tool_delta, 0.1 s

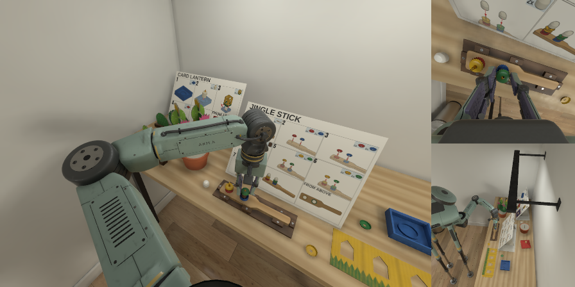R 102 473 354, 0 100 0, 96 0 -26, 29. Base. Camera 544, 0 62 78, 100 0 0

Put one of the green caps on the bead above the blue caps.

R500499506500500500490 B500500500
